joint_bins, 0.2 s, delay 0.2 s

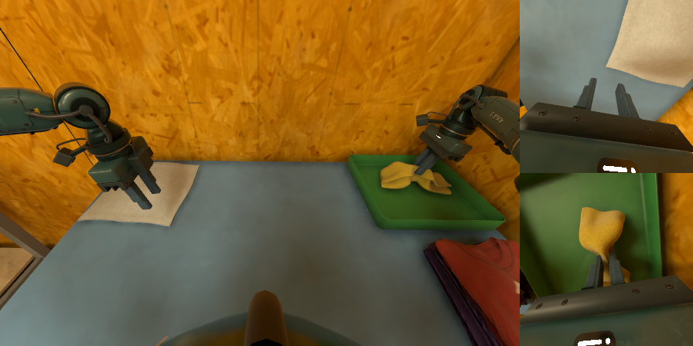R joints 87 37 -83 20 -84 93 -106, 592 -459 862, 0 21 -98, 100 -1 0, 12. L joints 123 60 -123 113 -71 74 -45, 416 252 915, 1 -15 -99, 100 -1 1, 36. Torso joints 308. Base. Camera 114 2 1245, 76 2 -65, 2 -100 0

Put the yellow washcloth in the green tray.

126 132 124 143 123 122 139 16 128 128 128 128 128 128 128 83 128 128 128 128
